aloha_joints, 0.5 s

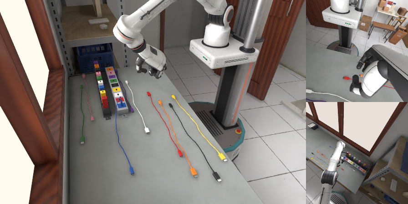R joints -27 53 57 -130 -128 91, 576 236 150, 9 -36 -93, -97 17 -16, 12, tips 24 43 155, 25 90 157, 9 62 106, -14 57 93, -31 56 85. Torso joints 566. Base. Camera 839 1086 651, -25 -76 -61, -95 32 0
[-0.478, 0.931, 1.001, -2.273, -2.232, 1.580, 0.09, 0.024, 0.043, 0.155, 0.025, 0.090, 0.157, 0.009, 0.062, 0.106, -0.014, 0.057, 0.093, -0.031, 0.056, 0.085, 0.566, 0.000, 0.000, 0.000]

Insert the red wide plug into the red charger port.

[-0.477, 1.080, 1.005, -2.404, -2.000, 1.436, 0.09, 0.025, 0.043, 0.155, 0.025, 0.090, 0.157, 0.009, 0.062, 0.105, -0.014, 0.057, 0.093, -0.030, 0.056, 0.084, 0.566, 0.000, 0.000, 0.000]
